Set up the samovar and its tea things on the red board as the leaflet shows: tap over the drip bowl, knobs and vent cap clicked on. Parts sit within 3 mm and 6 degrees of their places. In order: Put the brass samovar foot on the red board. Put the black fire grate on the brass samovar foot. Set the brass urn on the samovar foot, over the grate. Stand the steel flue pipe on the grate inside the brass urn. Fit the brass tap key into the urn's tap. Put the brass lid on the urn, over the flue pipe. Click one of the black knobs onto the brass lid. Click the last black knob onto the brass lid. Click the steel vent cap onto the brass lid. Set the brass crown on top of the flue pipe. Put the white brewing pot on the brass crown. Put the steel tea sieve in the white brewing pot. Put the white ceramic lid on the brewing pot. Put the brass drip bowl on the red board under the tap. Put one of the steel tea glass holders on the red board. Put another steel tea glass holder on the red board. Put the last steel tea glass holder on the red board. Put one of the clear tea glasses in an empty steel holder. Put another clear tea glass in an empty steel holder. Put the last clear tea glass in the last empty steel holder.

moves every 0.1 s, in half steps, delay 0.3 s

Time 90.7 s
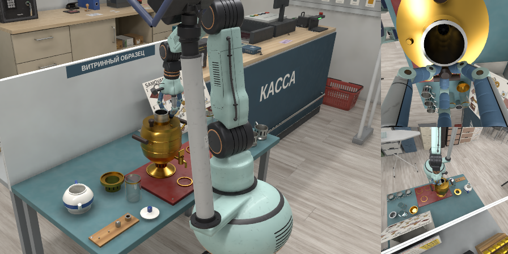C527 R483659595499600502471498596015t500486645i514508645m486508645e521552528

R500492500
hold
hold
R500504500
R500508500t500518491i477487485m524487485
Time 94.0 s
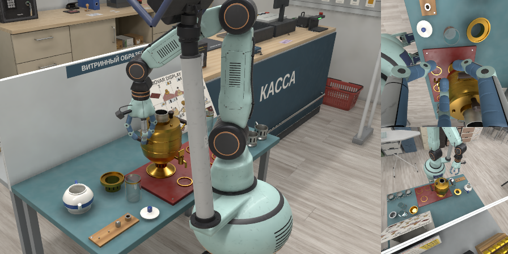C527 R459662535501600502471499596034t500475646i522512647m479512646e531551526

R464548414496500501500
R465556415
R470568424
R474580436
R480590452
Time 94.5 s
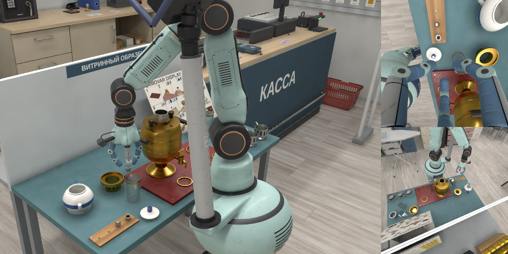C527 R449675511501600501471499596034t500475646i522512647m479512646e511554526

R487596467
R492598481497500503500
R497592493
R500570500
R501546502
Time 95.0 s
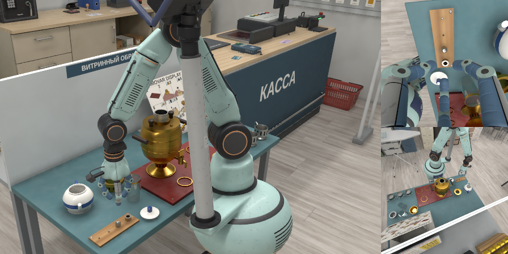C527 R444699499501600501471500596034t500475646i522512647m479512646e487563518

R500522500
R500506500
hold
hold
R500520500t500504500i497498500m503499500
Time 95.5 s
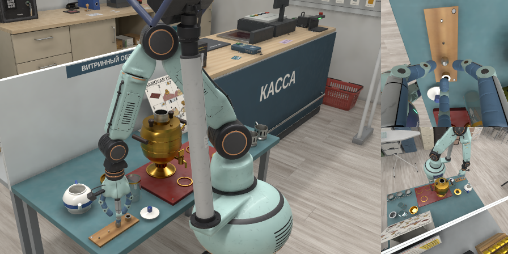C527 R444710499500600500471500596034t500475646i522512647m479512646e478569516

R500538500t500505498i492496497m506497498
R499540498t500504501i496498500m503499501
R500532500t500503501i496498501m503499501
R501518502t500503501i498499501m502499501
Rt500505500i496498500m504497500
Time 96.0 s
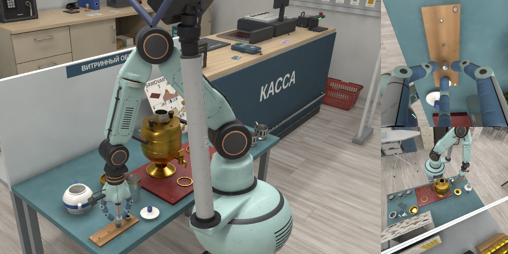C527 R444717499500600500472500596024t500479646i516510645m482510645e473573515

R500500500t500506500i495497500m504497500
Rt500505500m504497500
Rt500501500i499499500m502499500
Rt500510494i487492492m513493492
R500498500t500520488i476486482m525486482
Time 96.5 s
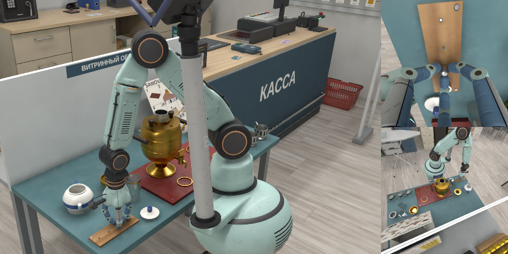C527 R444719499500600500471500596015t500485647i513508647m486508647e471575515

R500484500t500526483i469482474m531482475
R500468500t500522486i472484478m527484479
R501462502t500517491i478488485m521487486
R502462506500498500500
R509462518500496500500
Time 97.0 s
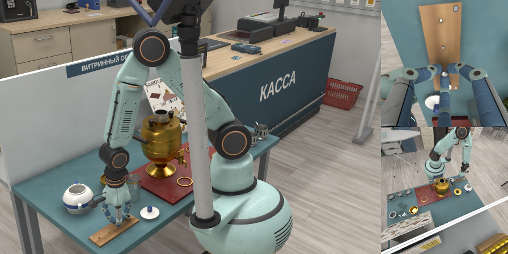C527 R444715499500600500472500596011t500487646i512507646m488508645e474572516

R518458535500494500500
R526446551500490500500
R532436562500488500500
R535430567502486499500t500520489i475486482m523485483
R537428568502486499500t500522486i472485478m526484480
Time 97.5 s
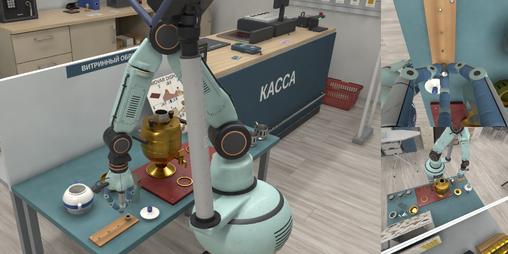C527 R447703507499600499467500594011t500487646i512507646m488507646e487563522

R535428567502486499500t500524484i469483475m529482477
R535428567502486499500t500524485
R534428568502486499500
R535428569500488497500
R534428568500488497500
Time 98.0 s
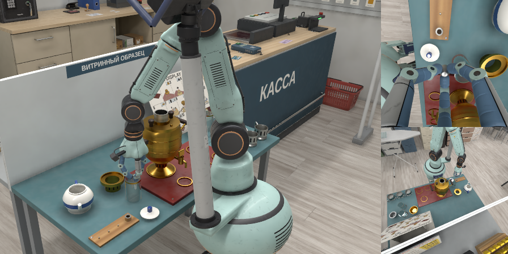C527 R458683525499600499454500589011t500487645i512507646m488507646e515553528

R535426569502486499500
R536428571502486499500
R538434572502486499500
R539444581503484497500
R543458586503482497500
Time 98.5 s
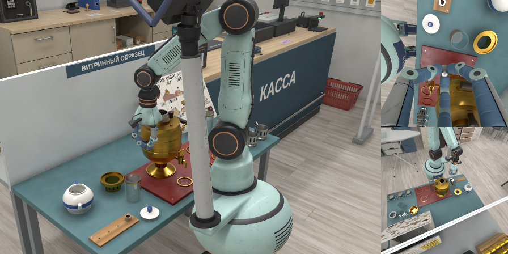C527 R468662544499600498443501582011t500487645i511507646m488507646e537551522

R546476589502482499500
R544490587502484499500
R538498577503486497500
R529504559503488497500
R517514537
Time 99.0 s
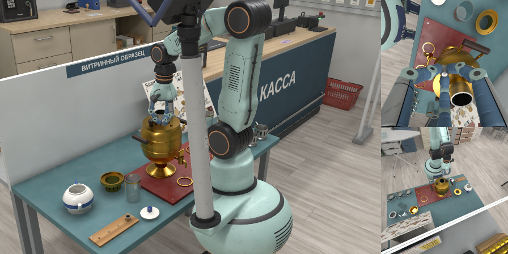C527 R480653567498600498431500572011t500487645i511507646m488507646e537551513

R509520521502496499500
R505514509t500521487i472485478m526483480
R501506502502500499500t500516491i477488484m520486486
hold
hold
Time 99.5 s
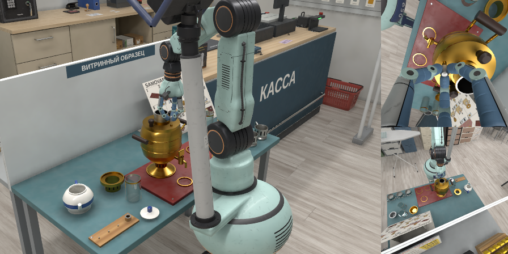C527 R485656576499600498426500567011t500487645i511507646m488507646e531551515

R500510500
R499520498499500498500
R499518498
R498512501
R500512500
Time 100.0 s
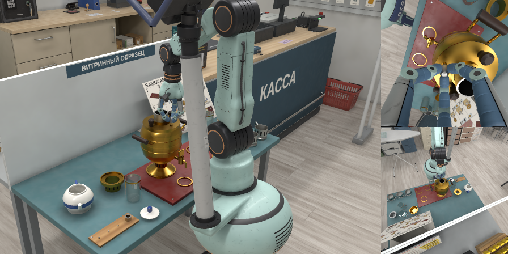C527 R485658576500600498426501568011t500487646i511507646m488507646e530551517

R502514499
R500514500
R500514500t500518490i476487483m522486484
Rt500521488i474486480m525485481
Rt500523487i471484478m527483479
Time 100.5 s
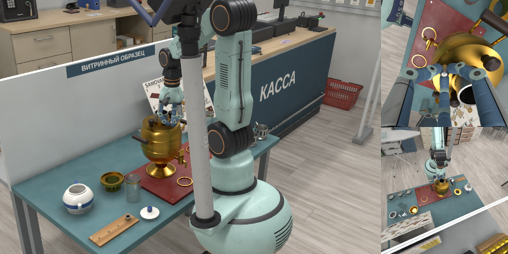C527 R484661576500600498426501568011t500487646i511507646m488507646e529551519

R500506500t500524486i470484476m529483478
R500500500
R500496500
R500494500
R500494500t500518490i476487483m523485484
R500496500t500516491i478488485m521487486
hold
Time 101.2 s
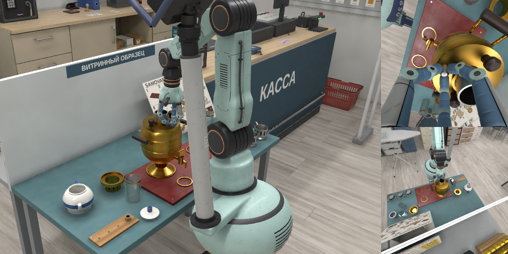C527 R484661576500600498426501568011t500487646i511507645m488507646e529551518

hold
R500502500
R500506500t500513494i483490489m516489490
Rt500504498i494497497m506496497
Rt500499500i501501500m499501500
Rt500497500i502502500m497502500
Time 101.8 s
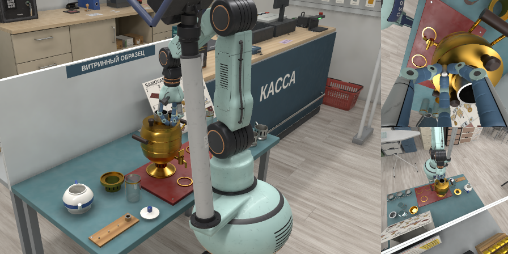C527 R484661576500600498426501568011t500487646i511507646m487507646e529551519

R500502500t500497500i503502500m497502500
hold
hold
Rt500498500i502501500
R500496500t500496500i503502500m498501500
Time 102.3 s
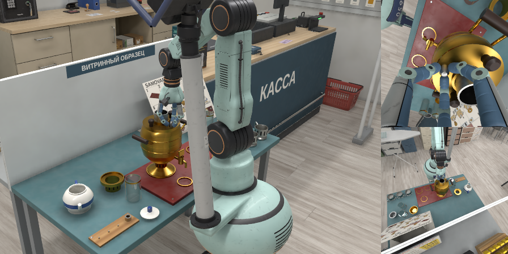C527 R484661576500600498426501568019t500483646i514509646m484509646e529551519

R500476500
R500456500i502501500m498501500
R499446498t500499500
R493446498i501500500
R477460493500504500500
R459482487500506500500t500493500i506503500m494504500
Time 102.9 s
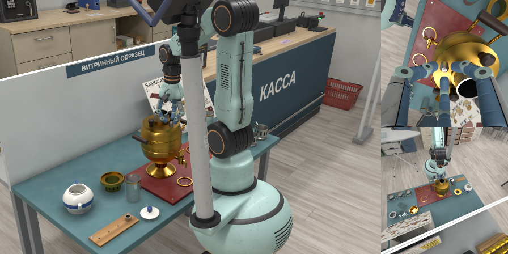C527 R484655576500600498426501568026t500479646i518511646m482510646e532551515

R435494480499508498500t500482500i516509500m484509500
R419500473500512500500t500471500i525514500m475515500
R411508469500512500500t500466500i530517500m470518500
R411516469498512501500
R411530469500512503500
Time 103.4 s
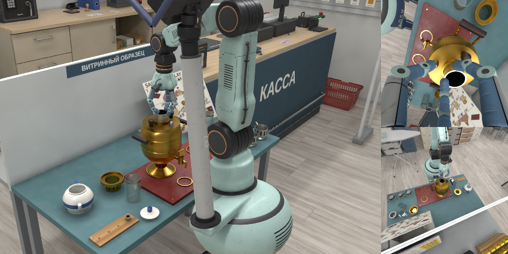C527 R473647572501600499430501572050t500466647i528516646m472516646e531551519

R415542471500512503500
R418554471500510503500
R426562475500510503500i501501500m499500500
R433570477501510502500
R440574479501508502500
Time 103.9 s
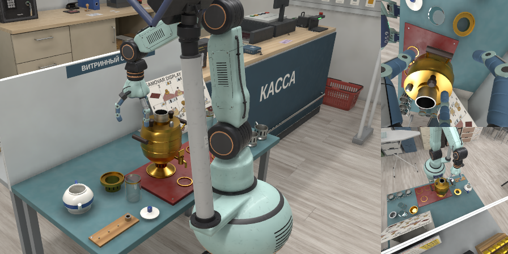C527 R449655564501600499439501579109t500437647i554531646m446531646e516553530

R449584482498506501500
R459590487500506503500
R473596491500504503500
R485596494
R493594498
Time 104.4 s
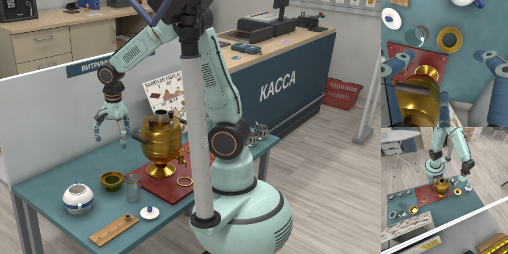C527 R432676558501600499445501584110t500437647i554531646m446531646e495561537

R498590501
R501570502
R502548499
R502524499
hold
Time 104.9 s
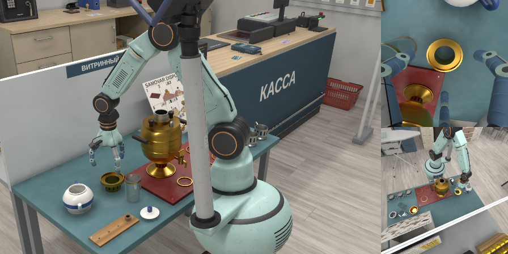C527 R429701557501600499446501584110t500437647i554531646m446531646e480571542

hold
hold
hold
R500520500t500503500i497498500m503498500
R500538500501502502500t500509501i489494501m511494501
R498540501t500505500i495497500m505497500
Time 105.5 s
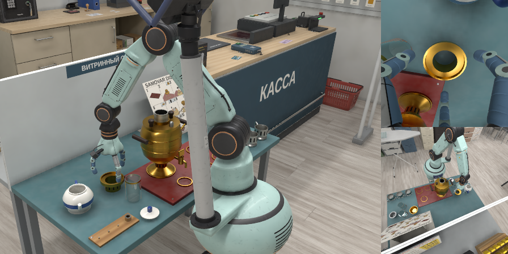C527 R429706557500600499446501584110t500437647i554531646m446531646e479573543

R500530500i496497500m504498500
R502518499t500500499i496498500m504498500
R500506500t500501500
Rt500503500i496498500m504498500
Rt500505500i501500500m500500499
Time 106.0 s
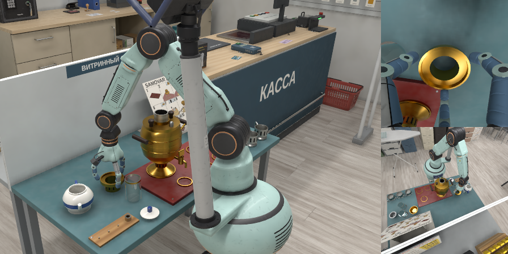C527 R429714557500600500447500585095t500443647i547527647m453527647e474577544

Rm499500500
Rt500504500
Ri494497500m506496500
Rt500511499i483491498m517490498
R500492500t500519497i474485494m526485494
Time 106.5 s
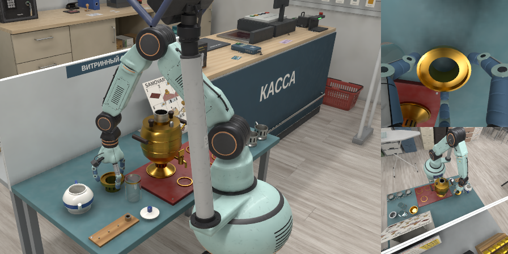C527 R429714557500600500447500585090t500447646i546527647m454526647e473577544

R500478500t500521497i473484494m527485494
R500456500i474485494m526486494
R500432500
R500412500
R500404500i474484494
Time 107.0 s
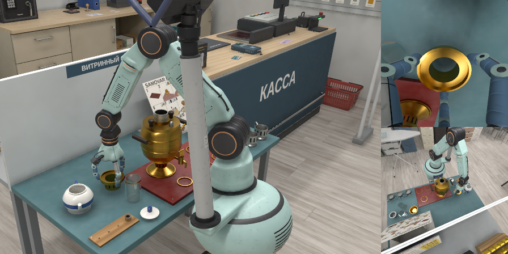C527 R429709557500600500447500585085t500449646i544525647m457524646e477574543

R500400500
R503398500
R508398504
R516402510
R524406517
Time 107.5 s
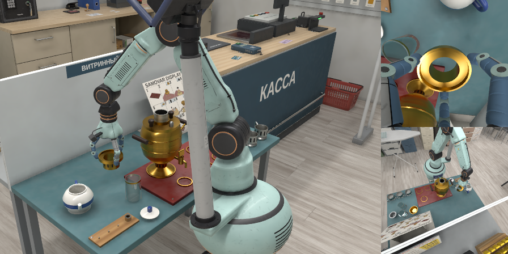C527 R429683557499600500447499585085t500449646i544525647m457524646e492562538

R534408524
R544412529
R551418531
R557426536
R561434541
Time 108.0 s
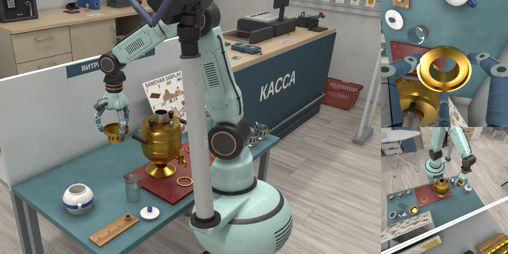C527 R437657562499600500447500585085t500449646i544525647m457524646e510555532

R568444543502498499500
R576456547
R581472550
R580488551i475483494m525485494
R572498548
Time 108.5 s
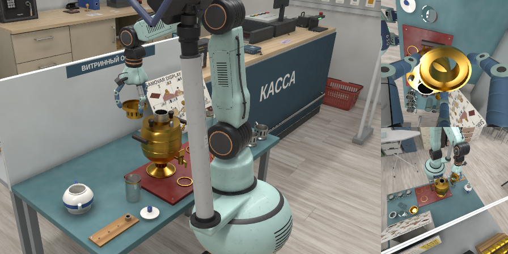C527 R456639573498600500446499584085t500449646i544525647m457524646e525551525

R557502539
R540508527
R525518516
R512518508
R504510505
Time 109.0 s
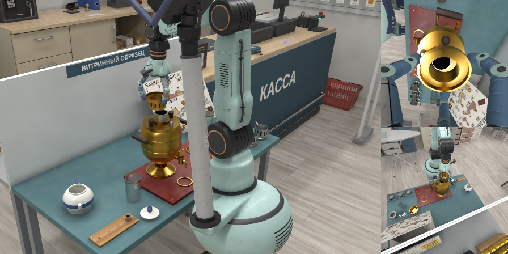C527 R473638584498600500446499584085t500449646i544525647m457524647e528551520

hold
hold
R499510498499500498500
R497520500497500500500
R498520501
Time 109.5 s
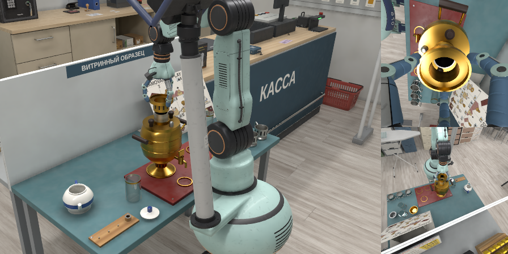C527 R475641585499600500446499584085t500449646i544525647m457524647e528551520

R500516503
R500522500
R500530500
R500528500m524484494
R502520499
